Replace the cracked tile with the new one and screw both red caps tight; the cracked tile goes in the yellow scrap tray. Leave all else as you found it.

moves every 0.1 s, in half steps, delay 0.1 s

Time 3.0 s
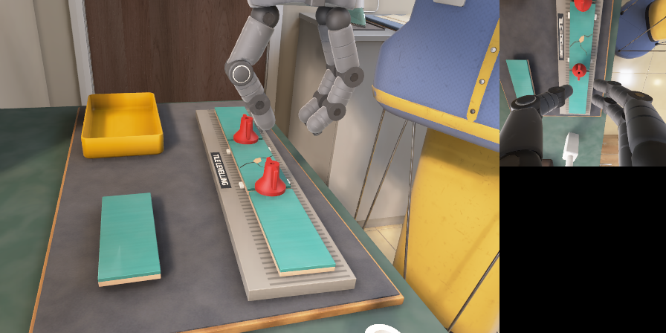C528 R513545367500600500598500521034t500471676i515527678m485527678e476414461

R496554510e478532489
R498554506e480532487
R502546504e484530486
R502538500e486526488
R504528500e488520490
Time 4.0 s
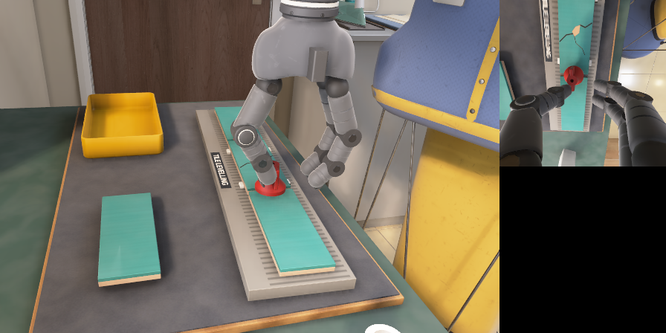C528 R517563366500600500598500521037t500469677i515528678m485528678e473424453

R539498535e494498514
R520496551t500503499e485498532
R496498554e479500543
R475498545e476502549
R455498525e477506543
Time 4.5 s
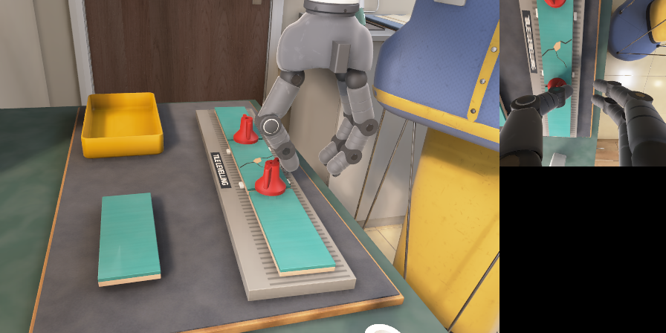C528 R522563376500600499598501521033t500472676i515528678m485528678e472422456

R450498504t500499501e481508531
R455498481t500498501e490508508
R467498461t500497501e500508486
R490498448500500500500t500496501e509508466
R514498446e513506458
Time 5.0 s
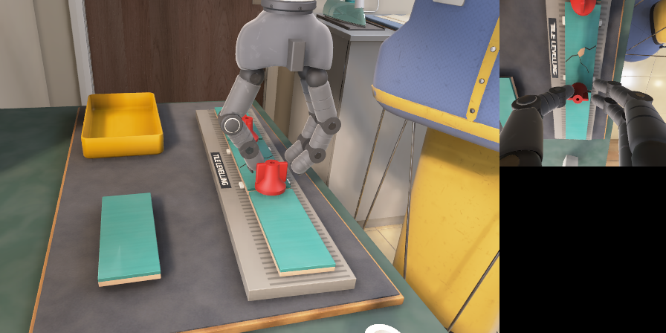C528 R510563373500600500598500520033t500472676i515528678m485528678e469423461

R535496459t500497501
R549496476
R554496502t500501500
R549498524t500503499
R535498541
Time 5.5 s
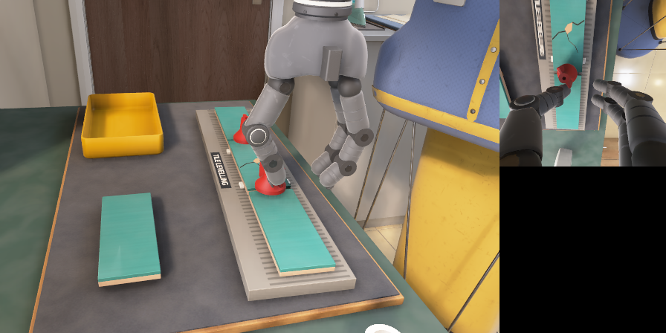C528 R520562367500600500598500520039t500467678i515528678m485528678e473423452

R514498550t500504499e489496532
R488498552t500503499e483496543
R469498543e478502547
R451498520e479508539
R448500498t500498501e485510524
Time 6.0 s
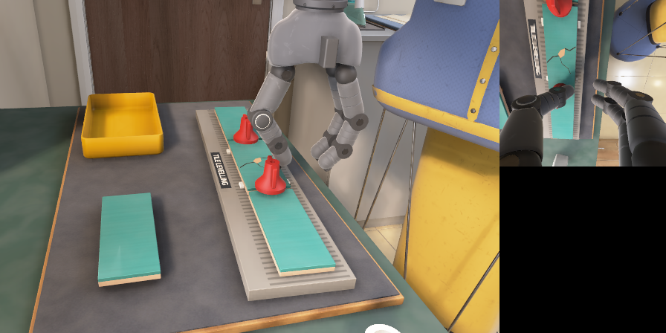C528 R519562378500600499598500521032t500473676i515528678m485528678e471422460

R457498473e494510500
R473498455t500496501e503508478
R498496448t500496501
R520496451
R539496463t500498501
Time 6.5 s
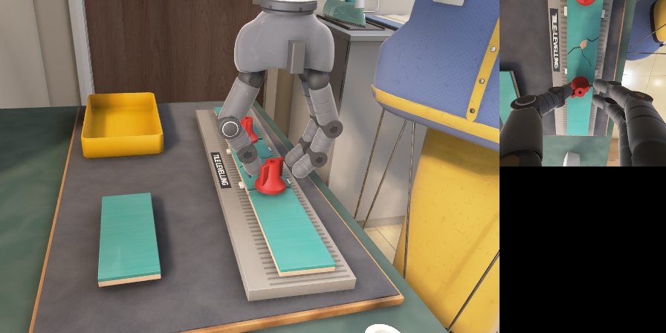C528 R511562370501600500598499520036t500470677i515528678m485528678e470423459

R553498482
R552498508t500502500
R547498527e502496502
R529496545t500504499e493494522
R508498552t500505499e485496536
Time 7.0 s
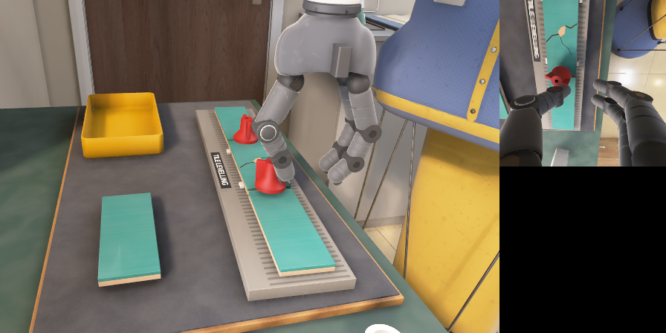C528 R522562370500600499598500521038t500468678i515528678m485528678e473423453

R482498551t500503499
R463498539
R450498514
R450498490t500498500
R463500467t500497500e500508492
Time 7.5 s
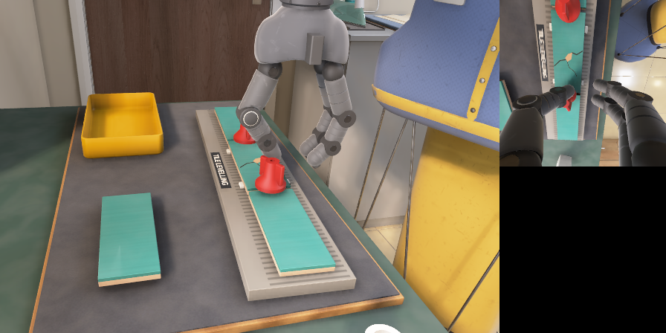C528 R515562378500600499598500521031t500474676i515528678m485528678e469423463

R477498453t500496501e509504472
R504496446t500496501e513504458
R526496451t500496501e515506454
R545498467e515506460
R552496490e513502472
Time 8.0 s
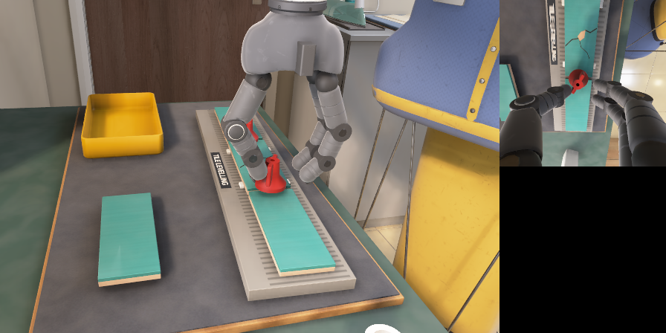C528 R514562367500600500598500520038t500468677i515528678m485528678e471423456

R552496516t500502500e506498490
R543498533t500504499
R523498547
R500498554t500504499
R477498547t500502500
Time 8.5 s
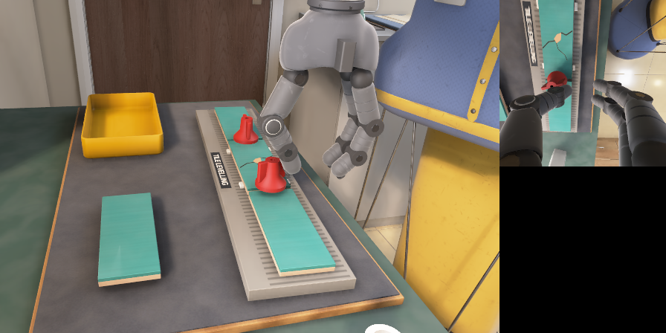C528 R523561373500600499598500521035t500470676i515528678m485528678e473422454

R459498533e479504545
R452500506e487504528
R454498485t500498501
R473498483t500497501
Rt500496501
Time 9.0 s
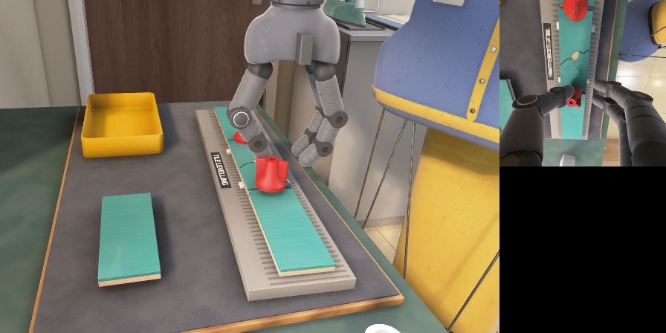C528 R512561377500600500598500521032t500473676i515528678m485528678e469423463

Rt500496501
Rt500496501
R502494500
R502478498
R502462502t500499500
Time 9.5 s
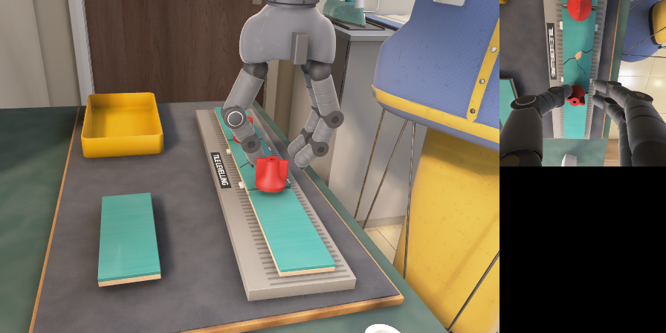C528 R512561377500600500598500520036t500469677i515528678m485528678e469423463

R497462518
R493474540t500501499
R484484570e486490570
R479494593e479494589
R477504603t500501500e475506599
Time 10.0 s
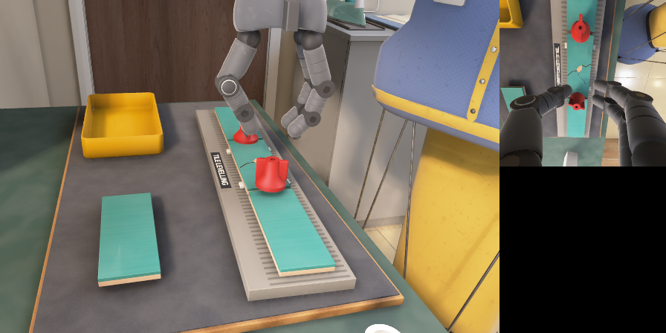C528 R509554387500600499598500520036t500470676i515528678m485528678e468419474

R477512599e475514593
R484512574
R490508550
R497502522
hold
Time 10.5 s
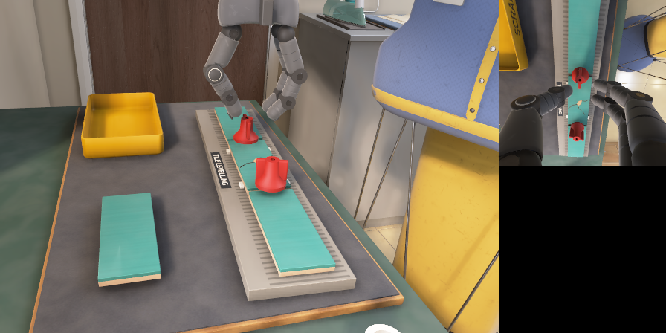C528 R504557407500600499598500520035t500471677i515528678m485528678e463420495

R504498500
hold
hold
hold
R502510500
R502524500
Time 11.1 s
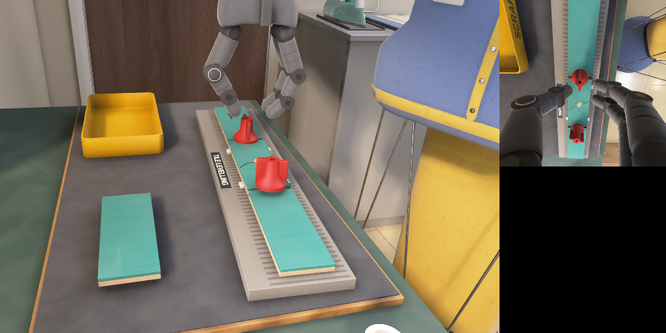C528 R504557407500600500598500520035t500471677i515528678m485528678e463421495

R504528500
R506524498
R522512489e501504474
R541502481
R552496494
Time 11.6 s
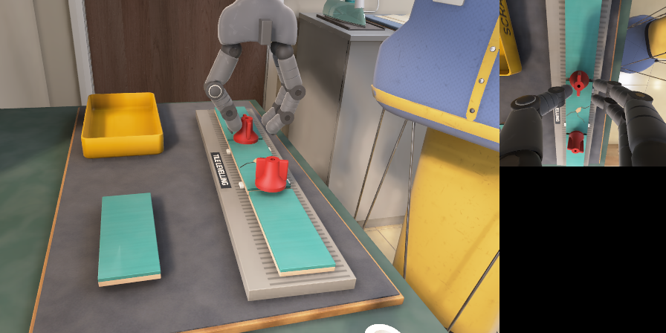C528 R505563406500600500598500520035t500471677i515528678m485528678e461424491

R552496516
R539496537
R520498549500502500500e495500536
R494498552t500502499e492502552
R475498545t500501500e488510562
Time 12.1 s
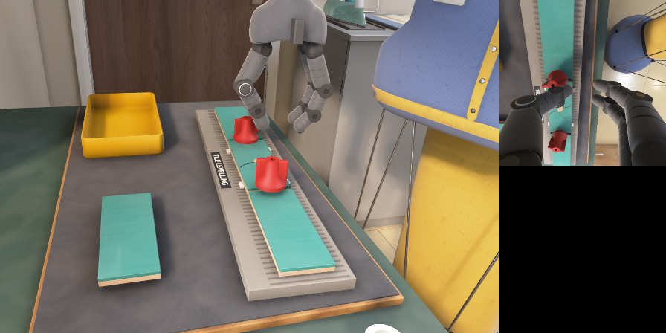C528 R515563411500600499598500520035t500471677i515528678m485528678e462422490

R457498527e486516558
R450498504e489516540
R455498479t500497501e492512512
R467498459t500496501e497508484
R490498448t500496501e501502462
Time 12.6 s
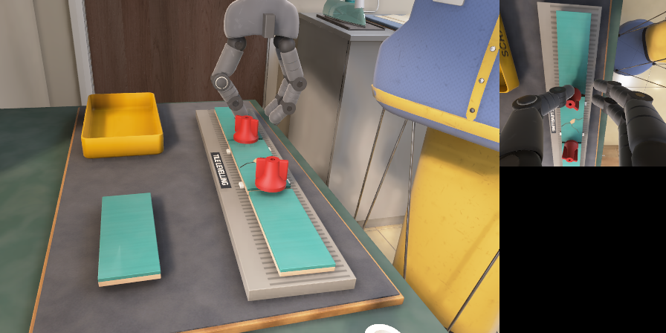C528 R505562416500600500598500520032t500473676i515528678m485528678e460424500

R512496446
R535496459t500498500
R549496476
R554496502
R551496524t500503499e504494496
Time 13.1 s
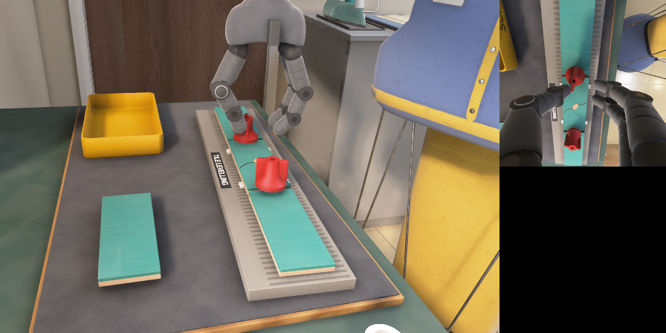C528 R508562405500600500598500519038t500467677i515528678m485528678e462423488

R535498541e499496522
R514498550t500505499
R488498552
R467498543t500502500
R453500521
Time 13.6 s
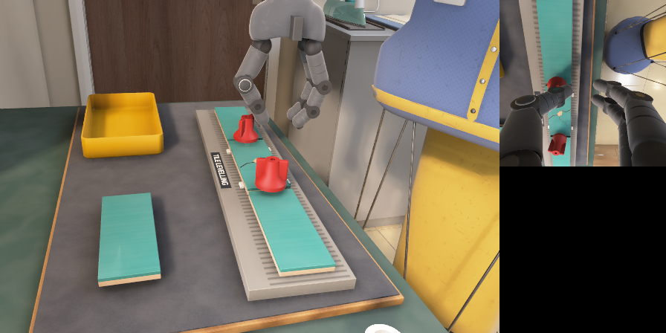C528 R514562414500600499598500520034t500472676i515528678m485528678e462422494

R450498496t500498501e493510530
R459498473
R473496455t500496501
R498498448
R518496451t500497501
